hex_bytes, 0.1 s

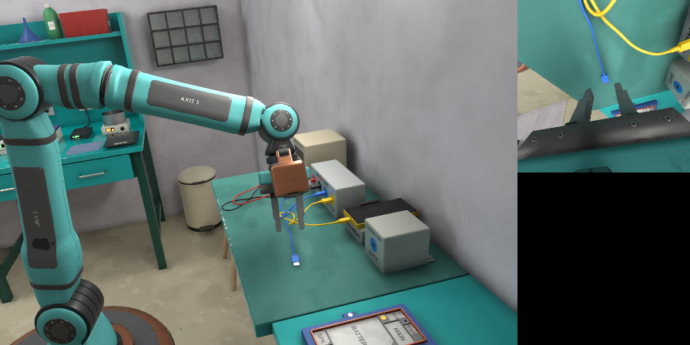R 20 458 796, 2 90 -44, 100 0 4, 39. Camera 529, -4 38 92, 99 10 0

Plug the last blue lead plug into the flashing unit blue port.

7F480D88880780080DBA9
